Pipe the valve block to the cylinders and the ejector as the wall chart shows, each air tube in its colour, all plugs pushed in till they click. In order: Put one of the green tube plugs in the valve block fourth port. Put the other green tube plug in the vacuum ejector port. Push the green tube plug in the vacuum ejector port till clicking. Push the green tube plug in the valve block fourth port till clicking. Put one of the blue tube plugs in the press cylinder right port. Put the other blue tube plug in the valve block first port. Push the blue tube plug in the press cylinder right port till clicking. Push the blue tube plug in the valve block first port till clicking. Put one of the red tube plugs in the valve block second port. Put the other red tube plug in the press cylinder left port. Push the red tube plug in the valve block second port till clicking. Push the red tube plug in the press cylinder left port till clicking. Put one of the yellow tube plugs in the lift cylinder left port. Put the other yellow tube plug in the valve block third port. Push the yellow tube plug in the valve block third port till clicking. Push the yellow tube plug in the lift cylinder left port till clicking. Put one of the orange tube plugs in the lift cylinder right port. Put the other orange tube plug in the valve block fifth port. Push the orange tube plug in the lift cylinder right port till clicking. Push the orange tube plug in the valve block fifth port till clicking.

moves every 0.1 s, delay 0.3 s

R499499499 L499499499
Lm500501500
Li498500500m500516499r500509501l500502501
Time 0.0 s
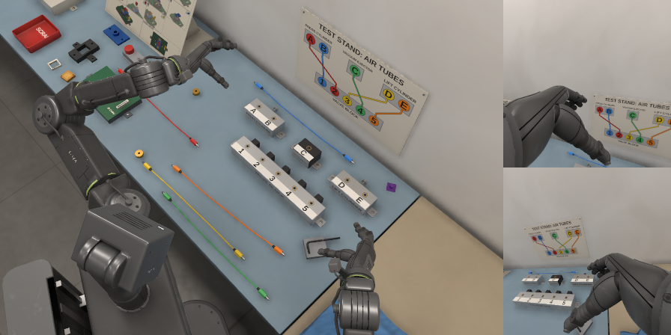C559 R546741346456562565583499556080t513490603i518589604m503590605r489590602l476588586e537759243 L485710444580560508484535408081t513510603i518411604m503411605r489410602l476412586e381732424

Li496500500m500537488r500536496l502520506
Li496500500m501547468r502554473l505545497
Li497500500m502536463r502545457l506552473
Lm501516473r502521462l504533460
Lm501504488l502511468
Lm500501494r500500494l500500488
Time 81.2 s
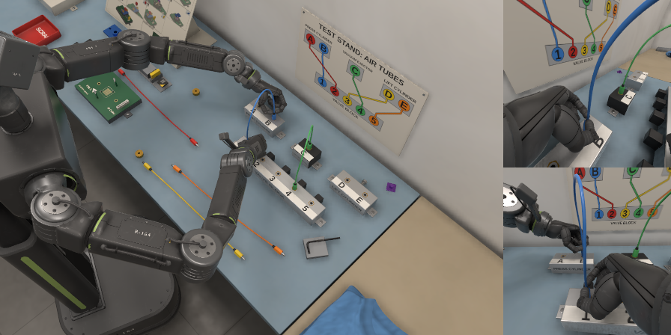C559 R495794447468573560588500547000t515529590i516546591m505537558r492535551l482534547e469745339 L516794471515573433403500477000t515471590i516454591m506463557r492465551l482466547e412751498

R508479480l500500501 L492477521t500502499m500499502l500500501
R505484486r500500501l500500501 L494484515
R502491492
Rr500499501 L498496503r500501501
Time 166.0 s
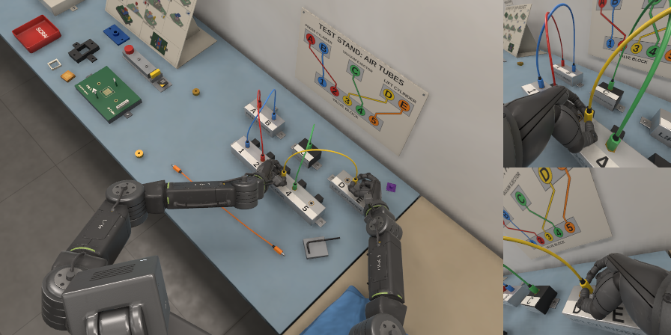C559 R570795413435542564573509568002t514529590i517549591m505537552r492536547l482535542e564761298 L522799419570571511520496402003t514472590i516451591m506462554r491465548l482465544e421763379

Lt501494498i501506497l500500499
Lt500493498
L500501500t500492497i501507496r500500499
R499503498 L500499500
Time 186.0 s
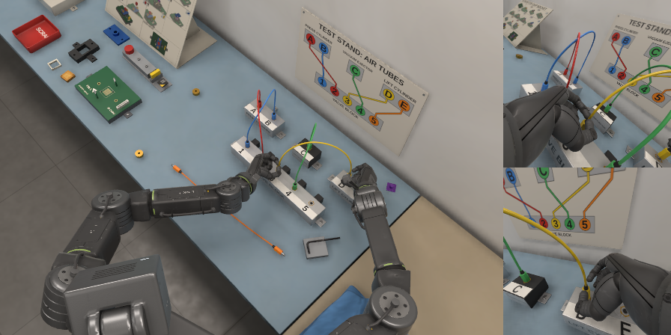C559 R567793417454573550573500568010t514524591i514556592m505537562r491534556l482533550e566743306 L518791423590540520522498403000t515470591i516455592m506462554r492465548l482465544e411769376

L500502499
L499503499
L499504499
L499504499500500501500
L499503499499500507500
L500502499497500515500
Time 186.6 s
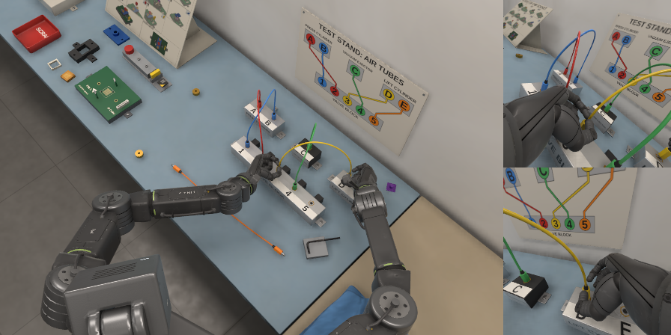C559 R567793417454573550573500568010t514524591i514556592m505537562r491534556l482533550e566743306 L518792423590540520522498403000t515470591i516455592m506462554r492465548l482465544e411770375

L500501500496500520500
L500500500496500523500
L500500499496500524500
L500500498496500524500e520476511
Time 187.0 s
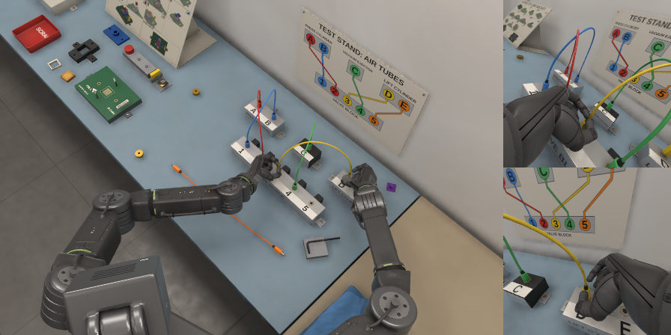C559 R567793417454573550573500568010t514524591i514556592m505537562r491534556l482533550e566743306 L518792423587545519522498403000t515470591i516455592m506462554r492465548l482465544e412768376

L499501499497500517500
L499501499498500510500
hold
hold
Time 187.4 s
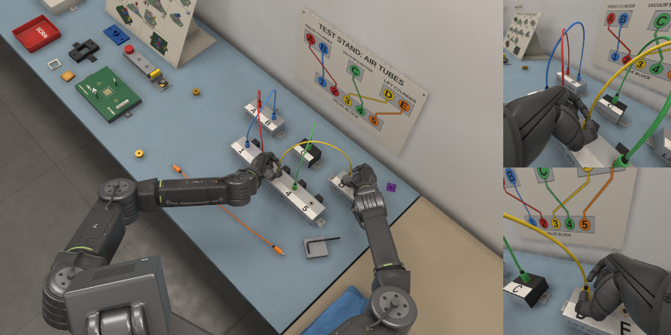C559 R567793417454573550573500568010t514524591i514556592m505537562r491534556l482533550e566743306 L518793423573567517523500403000t516470590i516455592m506462554r492465548l482465544e417761380

hold
hold
L499503499
L499504499
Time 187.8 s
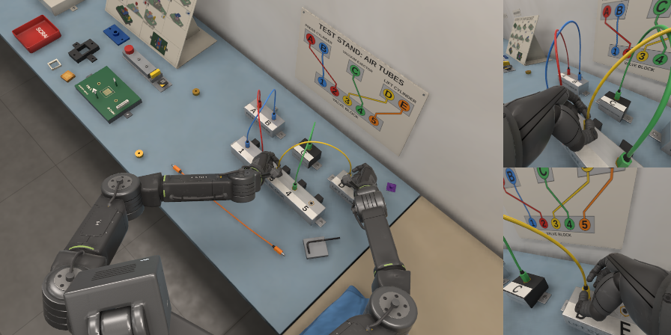C559 R567793417454573550573500568010t514524591i514556592m505537562r491534556l482533550e566743306 L518793423567573516523500403000t516470590i516455592m506462554r492465548l482465544e419758381

L499506499
L499507499
L499508499
L500507499
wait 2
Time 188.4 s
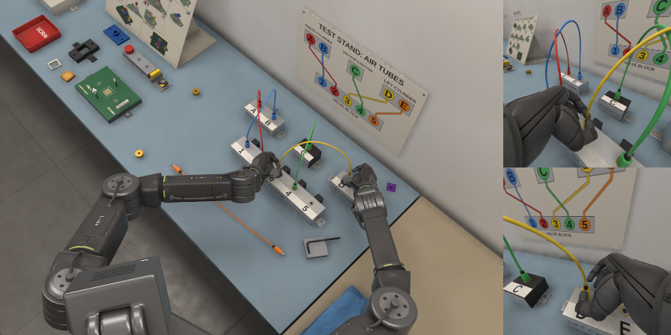C559 R567793417454573550573500568010t514524591i514556592m505537562r491534556l482533550e566743306 L518794423567573516523500403000t516470590i516455592m506462554r492465548l482465544e419759381

hold
L499506500
hold
hold
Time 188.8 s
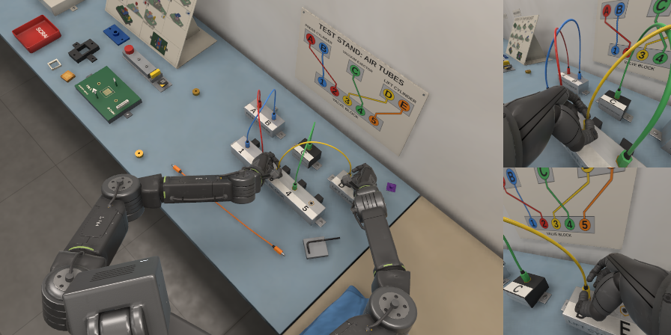C559 R567792417454573550573500568010t514524591i514556592m505537562r491534556l482533550e566743306 L518794422567573516523500403000t516470590i516455591m506462554r492465548l482465544e419759381

R499499500
hold
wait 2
R500500501
R500501502t500502500i500497500 Lt499495499
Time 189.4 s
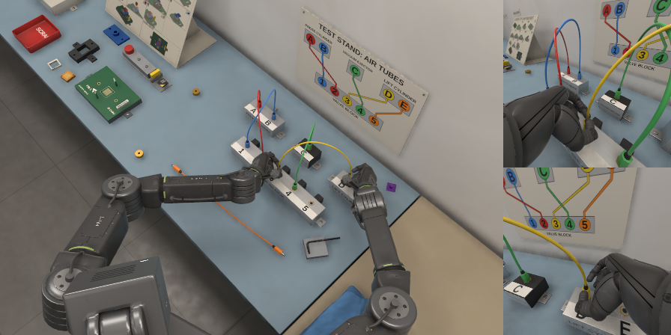C559 R567792417454573550573500568010t514524591i514556592m505537562r491534556l482533550e566743306 L518794422567573516523500403000t516470590i516455591m506462554r492465548l482465544e419759381

Rt500504500i501495500 Lt499496499i500504499
Rt500504500i501495500 Lm500501501r500500501l500501501
Ri501495500
Ri500496500 Lm500500502
Rt500501500
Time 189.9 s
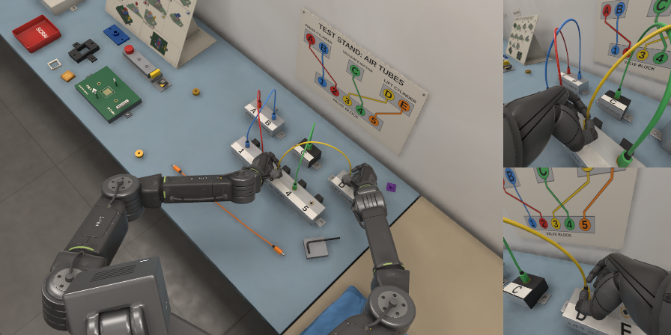C559 R567793417454573550573500568006t514526591i515552592m505537562r491534556l482533550e566743306 L518794423567573516523500403000t516470590i516455591m506462554r492465548l482465544e419759381

Rt500502500 Lr500500501l501500501
Rt500499500
Rt500501499i500497499m500500499r500500498l500500499
Rt500502500i500499500m500500501r500501500l500500501
Rt500502499i500498499m500499500r500500499l500499500 Lm500501501
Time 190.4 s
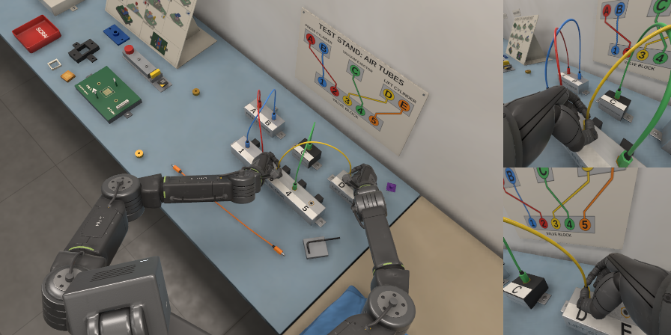C559 R567793417454573550573500568001t514529591i515548592m505537562r491534556l482533550e565743307 L518794423567573516523500403000t515470590i516455591m506463556r492465550l482466545e419759381

R499502499t500502500i500501500m500500501r500500501l500500501
R499504499
R500506499 L500508500
R500508500 L500509500
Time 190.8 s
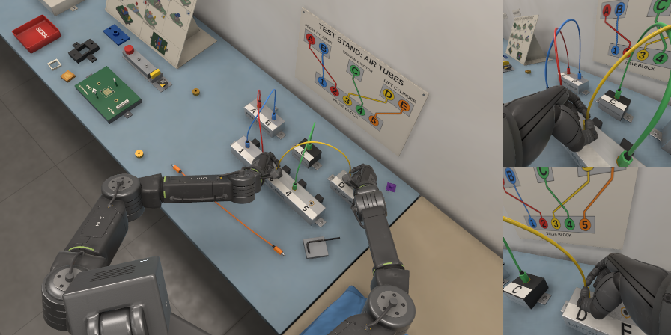C559 R567793417454573550573500568000t514530590i515547592m505536562r492534555l482533550e565743307 L518794423567573516523500403000t515470590i516455591m506463557r492465550l482466546e419759381

R500511501t499501501 L500511501
R500512502t499500501 L500512501
R500514502t499501499i500498499m500500498r500500498l500500498 L501513502
R500515502t498501500m500500497 L501514502
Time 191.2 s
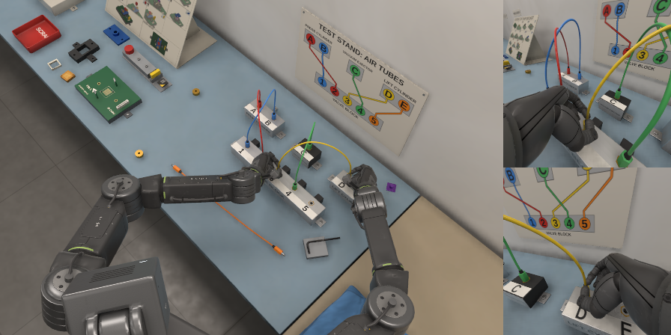C559 R567794417454573551573499568000t516531590i516548591m505537563r492534556l482533550e565744307 L518794422567573516523501403000t515470590i516455591m506464557r492465550l482466546e420759381

Rr500500497
Rm500500497l501500498
L501513501
Rm500500498r500501498
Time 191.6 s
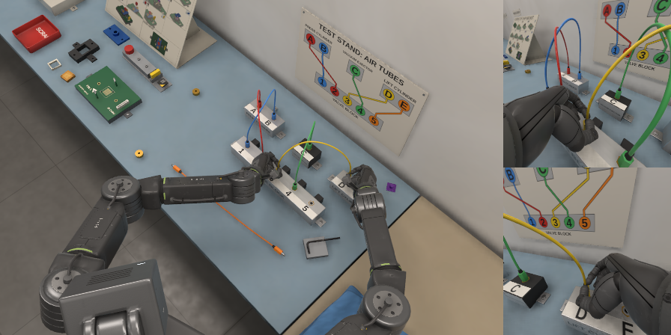C559 R567794418454572551573499568000t517531589i516548590m505537561r492534554l482533549e564745308 L518794423567572516523501403000t516471589i516455591m506464557r492465550l482466546e420759381

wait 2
R500514501 L502514502
R501516501 L502516503
R500517501 L502517503
R500518501l500501499 L503515503
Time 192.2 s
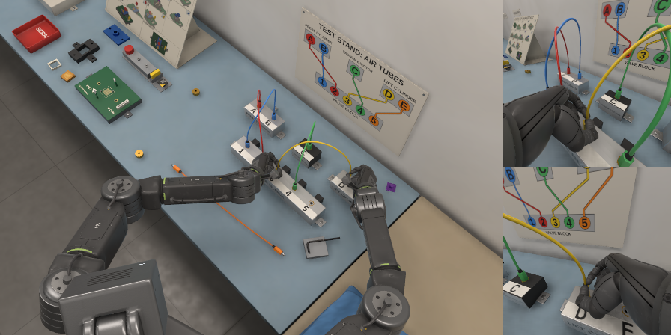C559 R567794417454572551573499568000t517531589i516548590m505537558r492535551l482533547e564745308 L518794423567572516523501403000t516470589i516455591m506464557r492465550l482466546e420759381

hold
hold
hold
R500510502 L501510501
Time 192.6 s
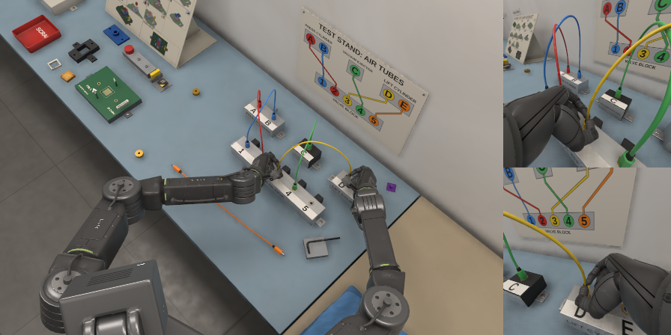C559 R567796417454572551573499568000t518530589i516547589m505537558r492535551l482533547e564745308 L518796423567573516523501403000t517471589i516455591m506464557r492465550l482466546e421760380

R500507501 L500507501
R500503501 L500502500
R499499500e503492499 L500499500
R499497500t497503500e502493500 L500497499
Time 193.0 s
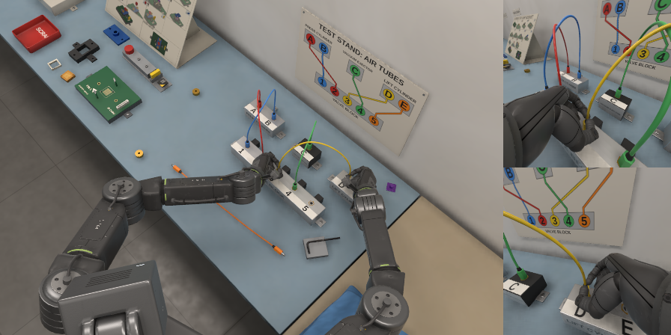C559 R567796417454572551573499568000t518530589i516547589m506537558r492535551l482534546e564745308 L518796423567573516523501403000t517471589i516455590m506464557r492465550l482466546e421760380

R500495499t498502500 L499494499t499496499i500503499
R504489494t500501500 L492489497t499499500i500499500m500500501r500501501l500500501
R508483488t502500499i500500499 L485482495t499505501i499492500m500500502r500502503
R511477483500500500500t502499499i500502499 L479477493t500508501i499487500r500501504l500500501e479489507
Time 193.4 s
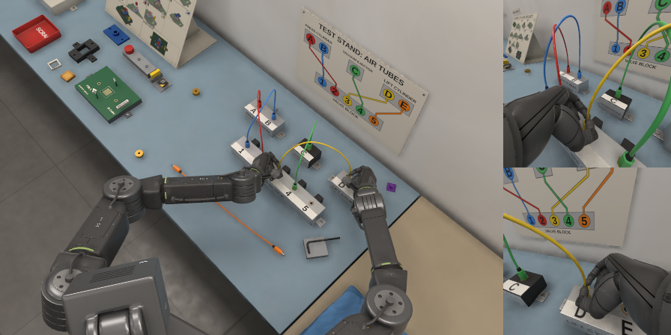C559 R567795417454573550573500568000t516529590i516547590m506537558r492535551l482534546e565744307 L518795423566573516523500403000t516471590i516456592m506464557r492465550l482466546e420760380

R511475480t500495500i499506500m500500501r500500501l500500501 L477476492i498488500m499500504r500500504l500500501
R512475480t498492500i498510501m500500502r500499502 L477477492t500505500r500500502l500500501
R511478482t498493501i499509502m500499503r500499503 L478479493t500502499r500500501l500500501
R508484487t498496500i499506501m500500503l500500501 L484484495l500500501
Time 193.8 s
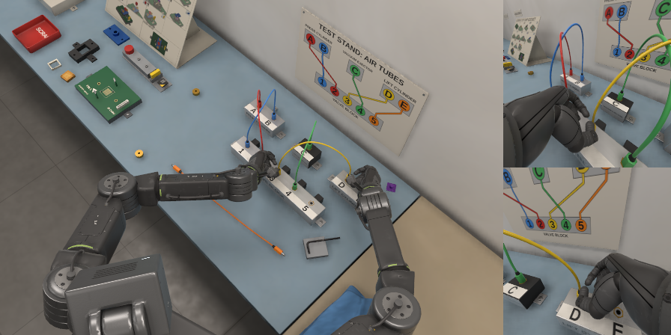C559 R569791415454573550573500568000t517529590i516547590m506537558r492535551l482534546e568741304 L515791422566573516523500403006t514474591i515449592m506464559r492466553l482466547e416758382

Rm500500503r500500502l500500501 Ll500501503
Rt499499500r500500502l500500501 Ll500501502
Rl500500501
Rl500500501
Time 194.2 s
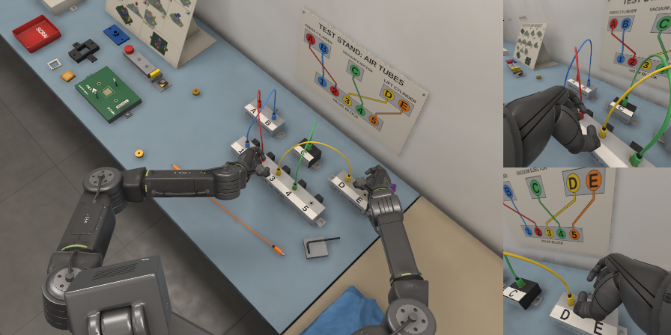C559 R574784410454573550573500568012t515522590i514557591m506536560r492534554l482534547e572737298 L508784420566573516523500403014t514479591i514442592m505464562r492466555l482466548e409755383

hold
Rl501499502
hold
R500500499l500499501
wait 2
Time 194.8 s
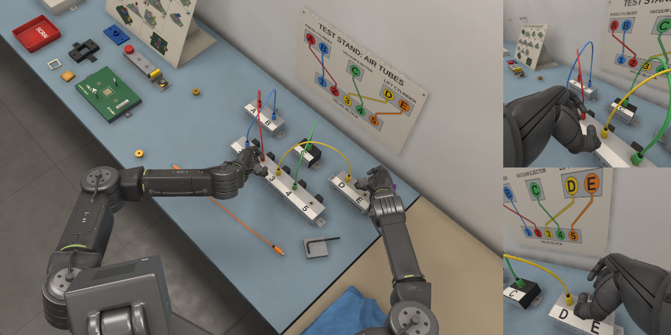C559 R574783409454573550573500568013t514521590i514558591m505536562r492534556l482533550e573737297 L507783420566573516523500403014t514479591i514442592m505464562r492466555l482467550e408754383

hold
hold
R498494499e499495503 L499494499e501494500
R498486499e499486503 L499486500e501485500
R499477499e499478502 L499477500e501477500
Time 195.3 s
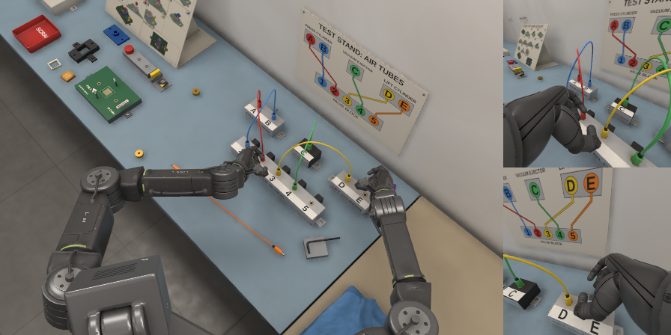C559 R574783409454573550573500568013t514521590i514558591m505536562r492534556l482533550e573737297 L507783420566573516523500403014t514479591i514442592m505464562r492466555l482467550e408754383

R499473499e499474502 L499473499e501474500
R499474498e499476502 L499475499e501475500
R499482499e499483502 L499482499e501483499
Le501490500
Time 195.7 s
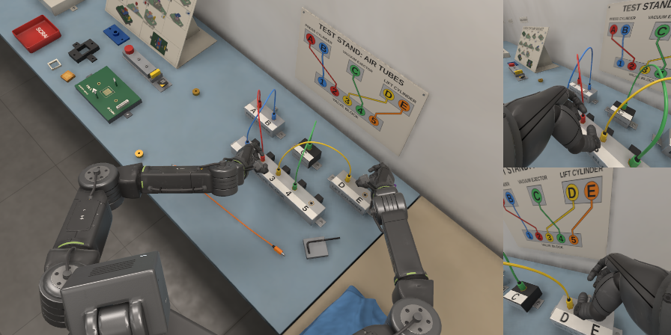C559 R574779409453573550573500568013t514521590i514558591m505536562r492534556l482533550e573733297 L507778420566573516523500403014t514479591i514442592m505464562r492466555l482467550e408751383

hold
R498498499
hold
hold
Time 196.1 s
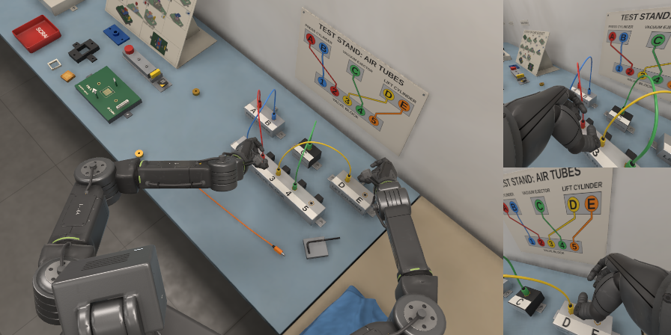C559 R574773409454573550573500568013t514521590i514558591m505536562r492534556l482533550e573727297 L507773420566573516523500403014t514479591i514442592m505464562r492466555l482467550e408744383

hold
B499501499
B495506495
B489515487
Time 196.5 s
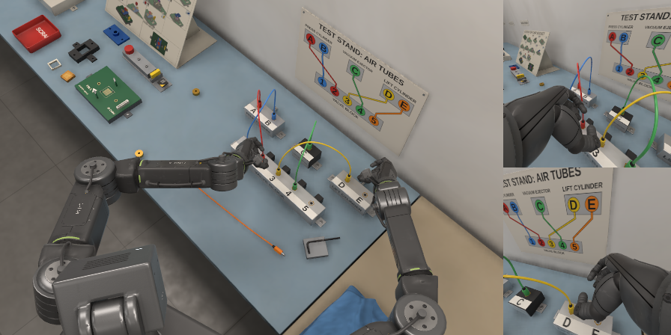C559 R574773409454573550573500568013t514521590i514558591m505536562r492534556l482533550e573726297 L507773420566573516523500403014t514479591i514442592m505464562r492466555l482467550e408744383

B481525477
B475534469
B469541464
B466547459
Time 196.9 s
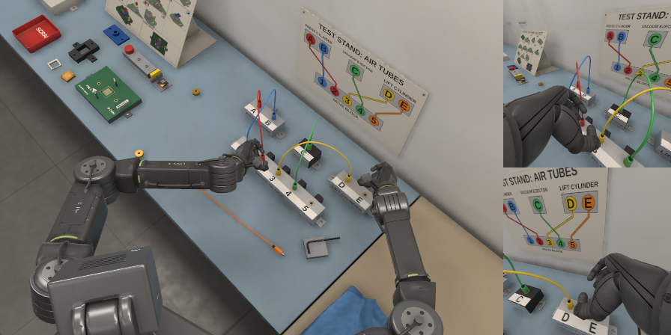C559 R574774405455573551575500566013t514521590i514558591m505536562r492534556l482533550e570726294 L507773418566573514520500402014t514479591i514442592m505464562r492466555l482467550e406744384

B463550455
B463552454
B463551455
B466547458
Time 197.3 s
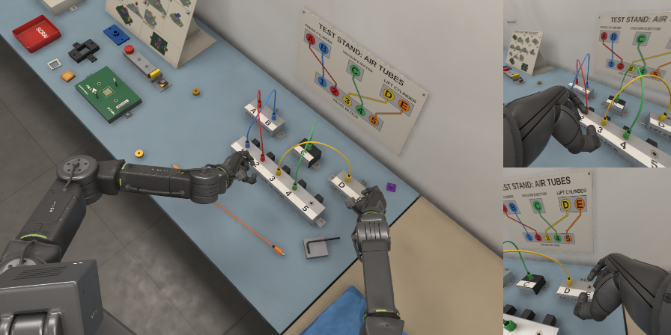C559 R564773386461573556582500557013t514521590i514558591m505536562r492534556l482533550e550726278 L499773407568573506509500400014t514479591i514442592m505464562r492466555l482467550e397744385

R499500500 B469542463
B474535469
B480527475
B487517484
